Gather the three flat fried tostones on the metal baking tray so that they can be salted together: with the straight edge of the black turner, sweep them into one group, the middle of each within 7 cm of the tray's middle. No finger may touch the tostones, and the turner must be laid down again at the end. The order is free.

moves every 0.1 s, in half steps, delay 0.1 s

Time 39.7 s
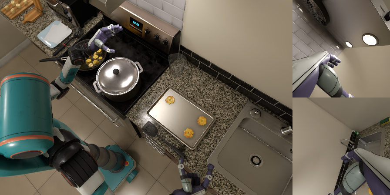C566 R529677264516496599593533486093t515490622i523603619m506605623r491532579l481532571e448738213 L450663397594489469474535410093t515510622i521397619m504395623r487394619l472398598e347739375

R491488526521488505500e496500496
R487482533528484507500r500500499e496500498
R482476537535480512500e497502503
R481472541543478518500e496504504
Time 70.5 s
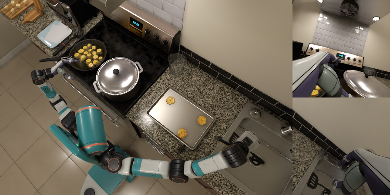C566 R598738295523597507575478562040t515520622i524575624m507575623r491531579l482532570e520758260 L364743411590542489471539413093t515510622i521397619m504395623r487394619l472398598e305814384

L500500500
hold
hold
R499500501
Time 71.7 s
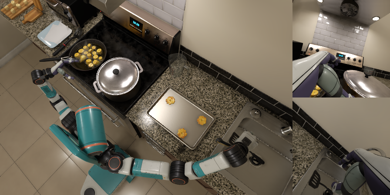C566 R602753297522597506571480567058t515511622i524584624m507584623r491531579l482532570e520766258 L364743411590542489471539413093t515510622i521397619m504395623r487394619l472398598e305814384

R526598517494488500500t500489500i500511498m499511500
R527598516494488500500t500489500i500510498m499511500
R529598517493488501500t500489500i500510498m500511500
R527596519494488502500t500490500i500509498m500510500
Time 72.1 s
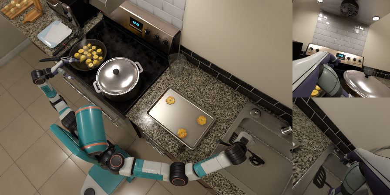C566 R608775301522598503565484575086t515497622i524598621m506599623r491531579l482532570e520775258 L365743411590542489471539413093t515510622i521397619m504395623r487394619l472398598e305814384

R523588517496488501500
R522580515494490500500 L500500500
R515556514497494500500
R508530509500496500500
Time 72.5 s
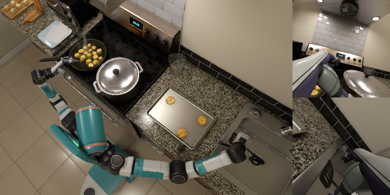C566 R613792304521598501559486579093t515490622i524603619m506605623r491531579l482532570e520780261 L365743411590542489471539413093t515510622i521397619m504395623r487394619l472398598e305814384

hold
hold
hold
R499500496
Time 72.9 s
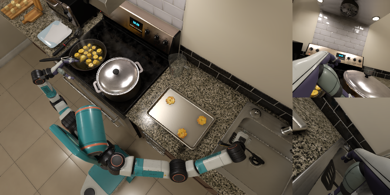C566 R613793305521598502558486580093t515490622i524603619m506605623r491531579l482532570e520780262 L364743411590542489471539413093t515510622i521397619m504395623r487394619l472398598e305814384

hold
hold
hold
hold
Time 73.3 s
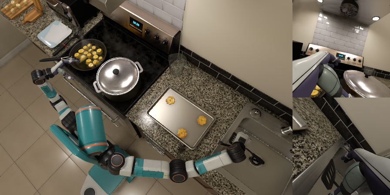C566 R613794305521598502559486580093t515490622i524603619m506605623r491531579l482532570e520780262 L364743411590542489471539413093t515510622i521397619m504395623r487394619l472398598e305814384

R500498500e500494494
Re500486484
Re498484480
Re498484480
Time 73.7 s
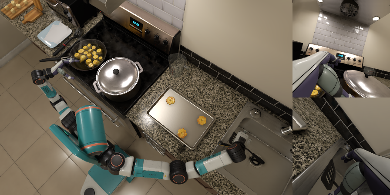C566 R613794305521598501559486580093t515490622i524603619m506605623r491531579l482532570e520778259 L364743411590542489471539413093t515510622i521397619m504395623r487394619l472398598e305814384

Re500482482
Re498482483
R499498499500500500500e498482486
Re499480487
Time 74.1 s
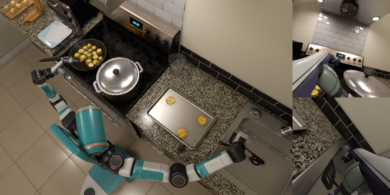C566 R613794305521598501559487580093t515490622i524603619m506605623r491531579l482532570e520774255 L364743411590542489471539413093t515510622i521397619m504395623r487394619l472398598e305814384

Re499478487 L500500500
hold
R499498499e499488493
hold
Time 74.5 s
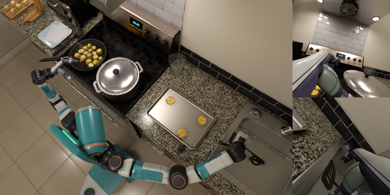C566 R613794305521598501558487580093t515490622i524603619m506605623r491531579l482532570e519770253 L364743411590542489471539413093t515510622i521397619m504395623r487394619l472398598e305814384

hold
hold
hold
R502502496
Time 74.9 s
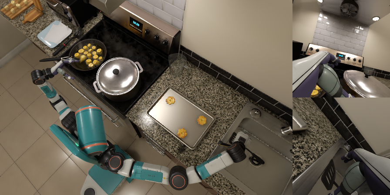C566 R613794305521598501559487580093t515490622i524603619m506605623r491531579l482532570e519770253 L364743411590542489471539413093t515510622i521397619m504395623r487394619l472398598e305814384

R504516499
R508532501
R510540505
R508538503
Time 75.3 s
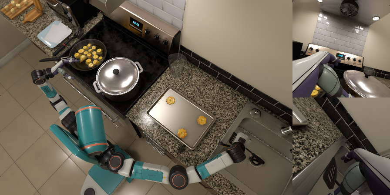C566 R615800305521598501559487580093t515490622i524603619m506605623r491531579l482532570e520772254 L365743411590542489471539413093t515510622i521397619m504395623r487394619l472398598e305814384

R507530502
R506524500
R503520500
R503520500
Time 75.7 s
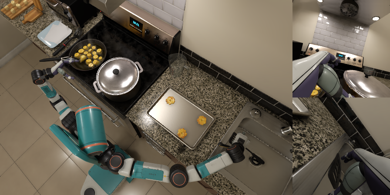C566 R616806305521598501559487580093t515490622i524603619m506605623r491531579l482532570e520774256 L364743411590542489471539413093t515510622i521397619m504395623r487394619l472398598e305814384

R504520499
R503518500
R503510500
hold
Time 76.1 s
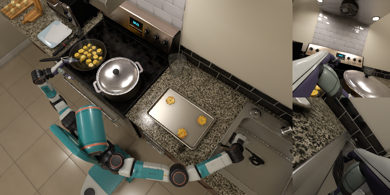C566 R617810305521598501559487580093t515490622i524603619m506605623r491531579l482532570e520776257 L364743411590542489471539413093t515510622i521397619m504395623r487394619l472398598e305814384

hold
hold
R497498497
hold
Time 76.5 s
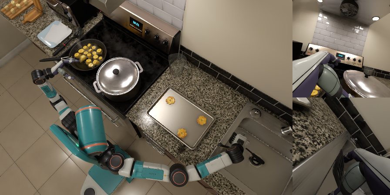C566 R617809305521598501559486580093t515490622i524603619m506605623r491531579l482532570e520776256 L365743411590542489471539413093t515510622i521397619m504395623r487394619l472398598e305814384

R498500504t500503500i500497501m500497500
R495500507t500505500i500496502m500495500
R494500508
R494500505t500503500i500496501m500496500
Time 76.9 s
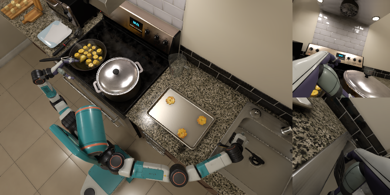C566 R616810306521598501559487580090t515495622i524600620m506601623r491531579l482532570e520776256 L364743411590542489471539413093t515510622i521397619m504395623r487394619l472398598e305814384

Rt500503500i500496501m500496500
R497498497t500503500m500495500
Rt500503500m500495500
Rt500503500m500495500
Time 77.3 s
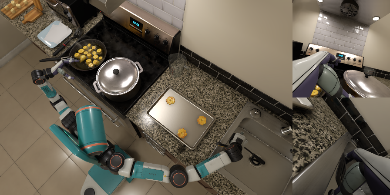C566 R616810306521598501559487580083t515498622i524596621m506595623r491531579l482532570e520776255 L364743411590542489471539413093t515510622i521397619m504395623r487394619l472398598e305814384

Rt500504500i500496501m500495500
Rt500499500i500493502m500495500
Ri500491502m500495500
Ri500492501m500495500
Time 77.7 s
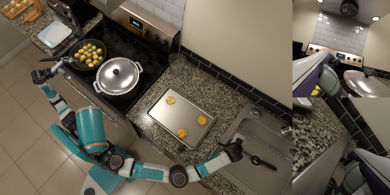C566 R616810307521598501559487580075t515499622i524589623m506589623r491531579l482532570e520776255 L364743411590542489471539413093t515510622i521397619m504395623r487394619l472398598e305814384

Ri500496500m500495500
Ri500498500m500495500
Rt500499500i500497500m500495500
Ri500496500m500495500
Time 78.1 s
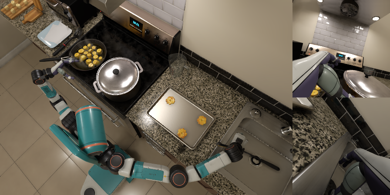C566 R616810307521598501559487580070t515498622i524584623m506583623r491531579l482532570e520776255 L364743411590542489471539413093t515510622i521397619m504395623r487394619l472398598e305814384

Rm500495500
Rt500498500i500497500m500495500
Ri500497500m500494500
R499498499i500497500m500495500
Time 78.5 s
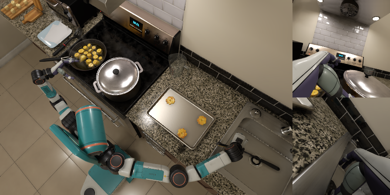C566 R616810307521598501558486580067t515496622i524580623m506576623r491531579l482532570e519776255 L364743411590542489471539413093t515510622i521397619m504395623r487394619l472398598e305814384

Rt500498500i500497500m500495500 L500500500
R500500497i500496500m500494500 L500500500
R500498497t500498500i500494500m500494500 L500498500
Rt500497500i500493500m500494500
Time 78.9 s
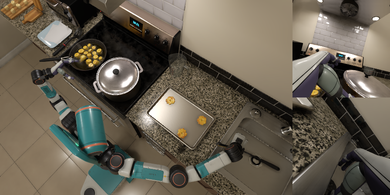C566 R616810306521598501559487580062t515494623i524575623m506569623r491531579l482532570e519776255 L364743411590542489471539413093t515510622i521397619m504395623r487394619l472398598e305814384

Ri500493500m500494500
Rt500497500i500493500m500494500 L499500499
Ri500493500m500494500
Ri500493499m500494499
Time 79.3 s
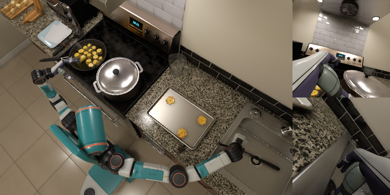C566 R616810307521598501559487580057t515491623i524565623m506561623r491531579l482532570e520776255 L365743411590542489471539413093t515510622i521397619m504395623r487394619l472398598e305814384

Rt500499499i500494499m500494500
Ri500495499m501495500
Ri500498500m501496500
Ri500499500m500496500
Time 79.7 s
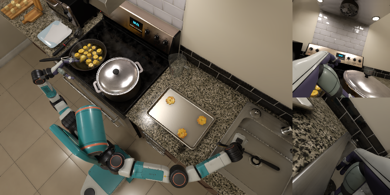C566 R616810307521598501559487580052t515490622i524559622m507554623r491531579l482532570e520776255 L365743411590542489471539413093t515510622i521397619m504395623r487394619l472398598e305814384

Ri500499500
Ri500496499m500498500
Ri500495499
Ri500496499
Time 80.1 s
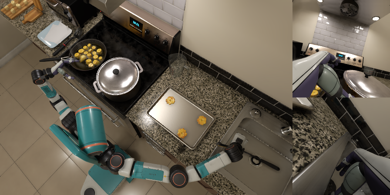C566 R616810306521598501559487580049t515490622i524556621m506551623r491531579l482532570e520776255 L365743411590542489471539413093t515510622i521397619m504395623r487394619l472398598e305814384

Rt500503501
Rt500512502i499497499m499496498r500499498l501500500
Rt500503500i500498499m499500500r500500499l500501501
Rt500501499m500501500
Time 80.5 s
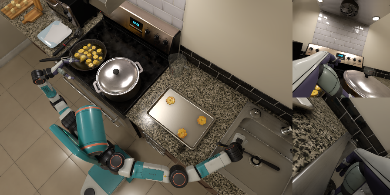C566 R616810306521598501559487580038t515497623i523552620m506549622r491531578l482532570e520776255 L365743411590542489471539413093t515510622i521397619m504395623r487394619l472398598e305814384

hold
Rt500502499
Rt500505500i500508502
R499498499t500505500
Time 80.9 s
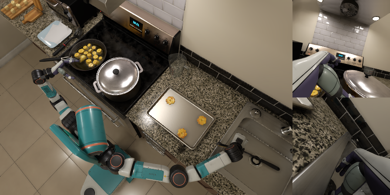C566 R616810306521598501559487580040t515498622i524554620m506551622r491532578l482533570e519776255 L365743411590542489471539413093t515510622i521397619m504395623r487394619l472398598e305814384

Rt500505501
Rt500505500i500507501
Rt500505500
Rt500506500
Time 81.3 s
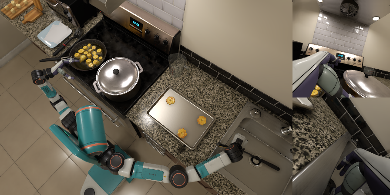C566 R616810306521598501559487580038t515505622i524563622m506551622r491532578l482533570e519776255 L364743411590542489471539413093t515510622i521397619m504395623r487394619l472398598e305814384

Rt500505500i500503501
Rt500505500
Rt500506499i500502500
R500498500t500513500i500506500m500507501
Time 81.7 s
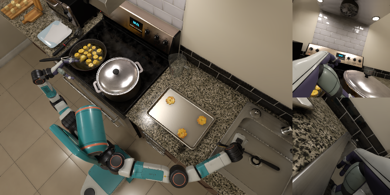C566 R616810306521598501559487580032t515512622i524566623m506551622r491532578l482533570e520776255 L364743411590542489471539413093t515510622i521397619m504395623r487394619l472398598e305814384

R500482497t500507500i500510500m500520500
R499462493t500501500i500511500m500523500
R496446490501502501500t500496500i500508500m500520500
R497436487503504503500m500511500
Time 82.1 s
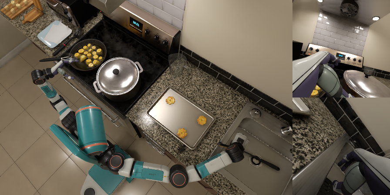C566 R616803305520598502559486580045t515517622i524578623m506575623r491532578l482533570e520774255 L364743411590542489471539413093t515510622i521397619m504395623r487394619l472398598e305814384

R494432484507512507500
R490434482511520512500
R487442482513526515500
R487450485516528518500
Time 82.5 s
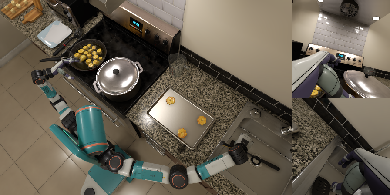C566 R613789302513599507570486570050t515515622i524580623m506580623r491532578l482533570e519769254 L364743411590542489471539413093t515510622i521397619m504395623r487394619l472398598e305814384

R487458485516530518500
R487464485516530518500
R488470487513528518500e496482490 L499498499
R492476491513528518500
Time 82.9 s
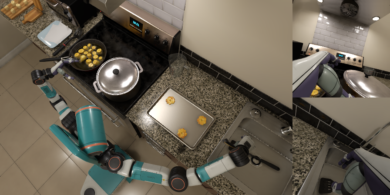C566 R610781300502599517586490551050t515515622i524580623m506580623r491532578l482533570e519765251 L364742411590542489471539413093t515510622i521397619m504395623r487394619l472398598e305814384

R495482494516528518500 L501500501
R498486491516530518500
R498488491516530518500
R496492496515528516500 L500500500
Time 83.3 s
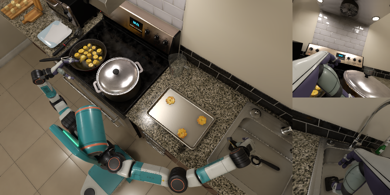C566 R609777299493595529596498529050t515515622i524580623m506580623r491532578l482533570e518764251 L364743411590542489471539413093t515510622i521397619m504395623r487394619l472398598e305814384

R497496497513528518500
R499498499514528519500
R497500503516528518500
R499502501515528516500
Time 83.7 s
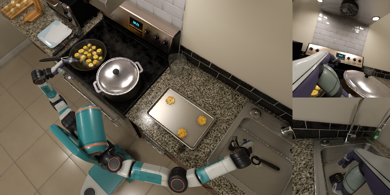C566 R608777299488590542599509508050t515515622i524580623m506580623r491532578l482533570e519764251 L364743411590542489471539413093t515510622i521397619m504395623r487394619l472398598e305814384

R499502499515530516500
R499502499516530518500
R499502499516528518500
R499504501514528519500
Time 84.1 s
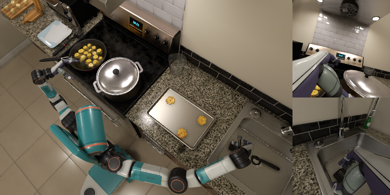C566 R608777299488583555597523488050t515515622i524580623m506580623r491532578l482533570e518765250 L364743411590542489471539413093t515510622i521397619m504395623r487394619l472398598e305814384

R499504501514528519500
R497502500515528516500
R499502499515528516500
R497502500516528518500
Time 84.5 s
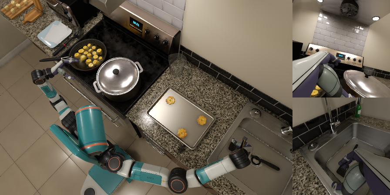C566 R608778300490574567588538471050t515515622i524580623m506580623r491532578l482533570e518765250 L364743411590542489471539413093t515510622i521397619m504395623r487394619l472398598e305814384

R497504503516528518500
R497504500513530518500
R497502500513530518500
R497502500516528518500
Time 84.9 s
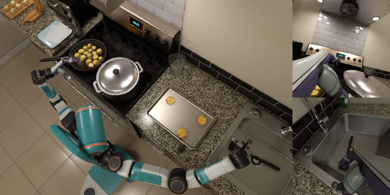C566 R608778300497565576573553458050t515515622i524580623m506580623r491532578l482533570e518766249 L364743411590542489471539413093t515510622i521397619m504395623r487394619l472398598e305814384

R497502500516528518500
R497502500515528516500
R496502498513524515500e498498491
R497504500511518512500
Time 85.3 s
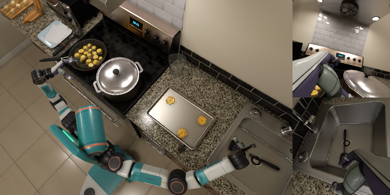C566 R608779300506556583556567451050t515515622i524580623m506580623r491532578l482533570e518767247 L364743411590542489471539413093t515510622i521397619m504395623r487394619l472398598e305814384

R498500504507512507500
R498498504504506504500
hold
hold
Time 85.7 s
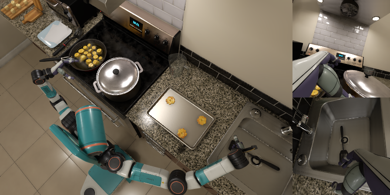C566 R608779301508553584550571450050t515515622i524580623m506580623r491532578l482533570e518767248 L364743411590542489471539413093t515510622i521397619m504395623r487394619l472398598e305814384

hold
R499500496500502500500
hold
Rt509505501i500507499m500503500r500499500
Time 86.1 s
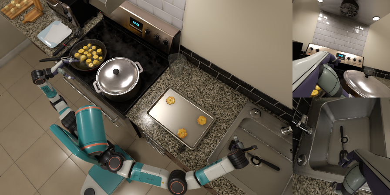C566 R608779301509553584550571450050t515515622i524580623m506580623r491532578l482533570e518767247 L364743411590542489471539413093t515510622i521397619m504395623r487394619l472398598e305814384

Rt536522497i501527494m500518501r499502510l500501502
Rt551544483i502544483m499539496r495536537l495512520
R500498500t542561466i502545476m498554483r492584531l484548531
Rt509566456i501533476m498548475r493597504l478576513
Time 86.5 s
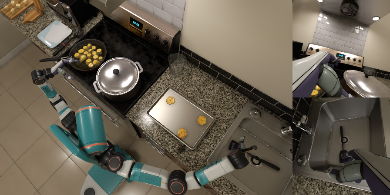C566 R608779301509553584550571450050t569556607i526623608m506620619r486568616l475548593e518767247 L364743411590542489471539413093t515510622i521397619m504395623r487394619l472398598e305814384

Rt484550465i501517484m499524484l485571489
Rt488521485i500504495m500510491l494539481
Rt491505499i500498503m500501500r500509492l499512490
Rt496494509i501489511m500469519r501490507l500499501
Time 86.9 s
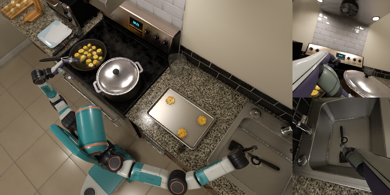C566 R608779301509553584550571450025t559601576i526638595m505646601r483636599l459617585e518767247 L365743411590542489471539413093t515510622i521397619m504395623r487394619l472398598e305814384

Rt491487515i502484514m500415515r503442519l504472517 L499498499
Rt483481515i503482514m501397482r507402493l514433511
Rt480485509i502487508m501422453r508411459l519422482
Rt485491503i501490506m501467463r505451455l513445466
